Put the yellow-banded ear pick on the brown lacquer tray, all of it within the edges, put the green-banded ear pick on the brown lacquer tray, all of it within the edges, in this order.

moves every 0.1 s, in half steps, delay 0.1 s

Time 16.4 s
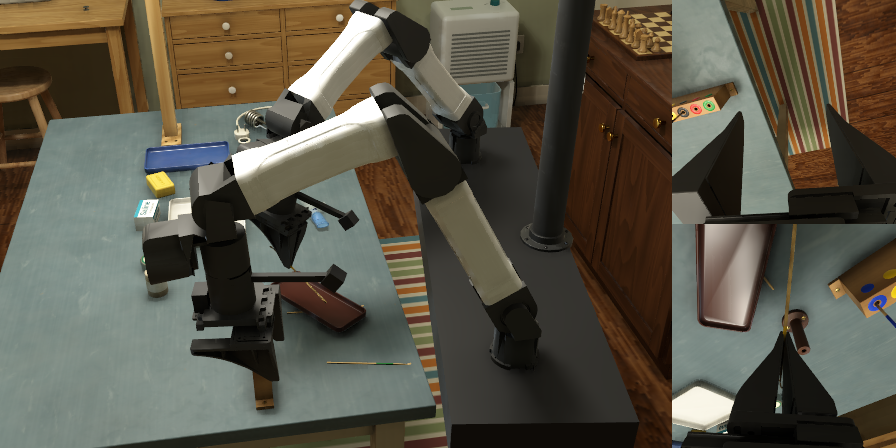C533 R471715544481598495446485417002 L473691457499600499499499400075

R521556534482516455500
R522556532482518455500
R520552531482518457500
R515542525485514466500
R511532518488510476500
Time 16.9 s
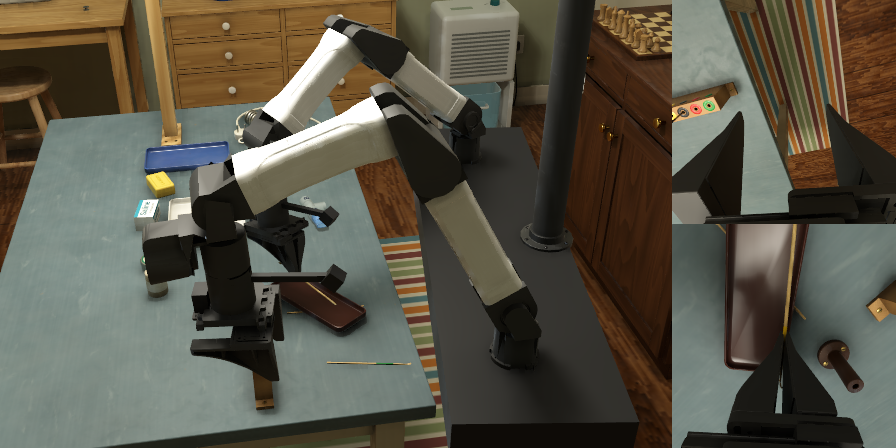C533 R475726551511598482433494426002 L473691457499600499499499400075

R505518510494506486500
hold
R501506502
hold
R502506501
R504522499
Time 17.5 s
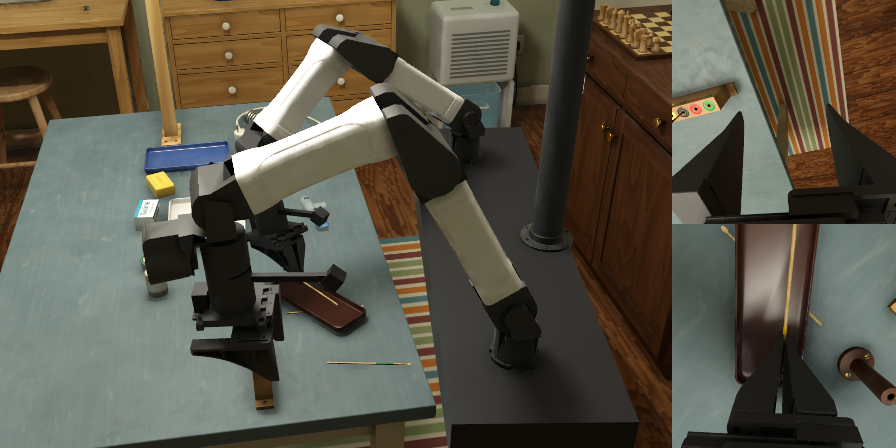C533 R476730553520595477429498429002 L473691457499600499499499400075

R506540502501500496500
R506546502
R505542504
R502530501
R503522497
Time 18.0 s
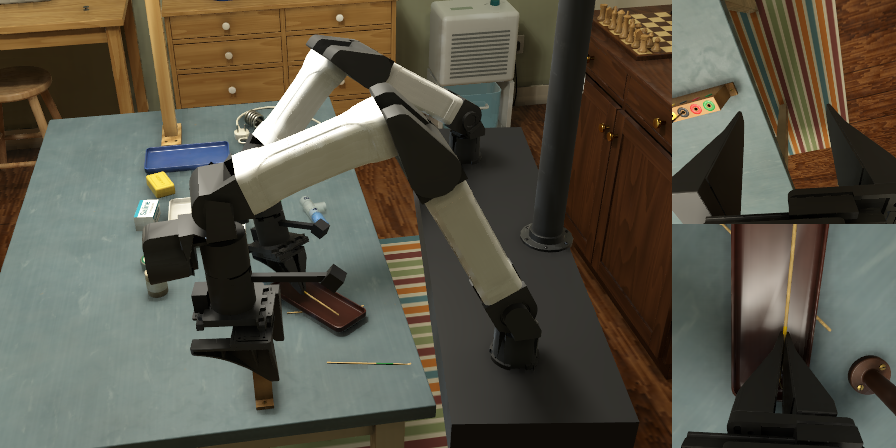C533 R477736553522595478429499429002 L473691457499600499499499400075

hold
R501510502
hold
hold
R504504499501498498510
hold
